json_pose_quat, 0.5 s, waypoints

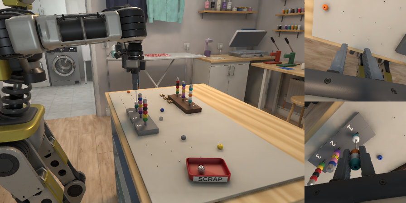R 420 53 968, 0 0 -100, 45 89 0, 17. L 418 294 1017, 0 0 -100, 9 -100 0, 30. Base. Camera 228 -818 1213, 28 90 -33, 96 -29 0
{"right": {"position": [0.420, 0.053, 0.968], "rotation": [0.001, -0.233, -0.972, 0.002], "gripper": 0.017}, "left": {"position": [0.418, 0.294, 1.017], "rotation": [0.001, -0.999, -0.046, 0.001], "gripper": 0.030}, "base": [0.000, 0.000, 0.000]}

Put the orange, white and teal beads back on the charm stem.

{"right": {"position": [0.420, 0.054, 0.954], "rotation": [0.001, -0.233, -0.972, 0.001], "gripper": 0.000}}
